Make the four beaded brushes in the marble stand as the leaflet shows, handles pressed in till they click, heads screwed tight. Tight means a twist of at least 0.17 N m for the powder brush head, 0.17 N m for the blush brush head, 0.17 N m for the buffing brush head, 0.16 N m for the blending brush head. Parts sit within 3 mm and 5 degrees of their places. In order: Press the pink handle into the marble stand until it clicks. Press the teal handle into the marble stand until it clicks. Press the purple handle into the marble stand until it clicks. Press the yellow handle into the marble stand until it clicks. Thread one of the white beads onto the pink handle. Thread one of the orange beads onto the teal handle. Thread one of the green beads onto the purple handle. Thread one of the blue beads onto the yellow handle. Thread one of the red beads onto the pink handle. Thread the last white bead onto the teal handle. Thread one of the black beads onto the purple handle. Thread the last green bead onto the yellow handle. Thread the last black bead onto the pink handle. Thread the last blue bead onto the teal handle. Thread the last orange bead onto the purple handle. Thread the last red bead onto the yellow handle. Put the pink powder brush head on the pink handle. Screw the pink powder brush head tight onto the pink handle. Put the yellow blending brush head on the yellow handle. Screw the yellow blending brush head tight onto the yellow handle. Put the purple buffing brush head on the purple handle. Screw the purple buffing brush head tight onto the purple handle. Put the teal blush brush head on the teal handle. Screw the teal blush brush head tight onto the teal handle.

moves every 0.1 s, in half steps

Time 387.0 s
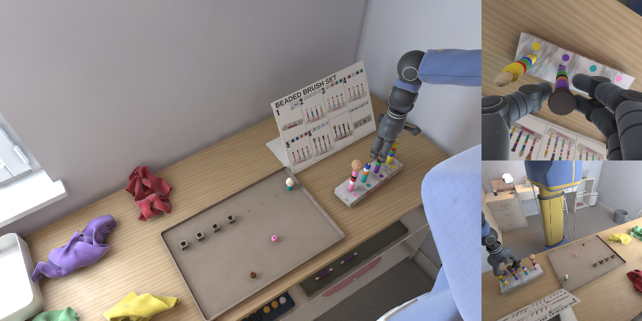C552 R611776471500600500442500419024t500476677i515522678m485522678e694647417

Rt500501500i500499500
Rm500499500
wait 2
R501494498501498498500t500495500i500505500m500505500
R501494498501492498500t500493500i500507500m500507500
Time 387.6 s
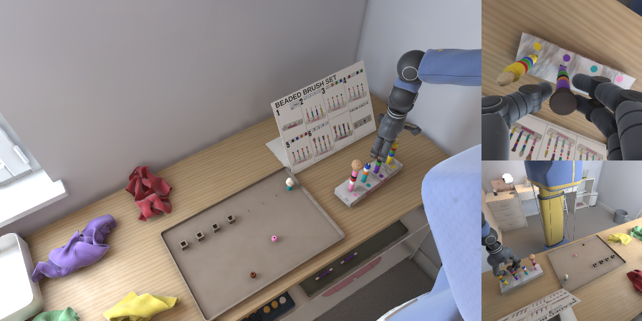C552 R611776472500600500443500418027t500475677i515524678m485524678e694647417

R499494497500486500500
R499494497500484500500
R499494497502484501500
R499494497502482501500
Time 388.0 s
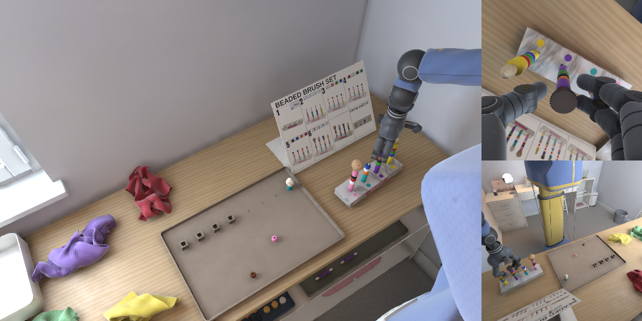C552 R611775472500600501453500412036t500470677i515528678m485528678e695647417

R500492496500484500500
R500480496500490500500
R499462497500494500500
R499434497
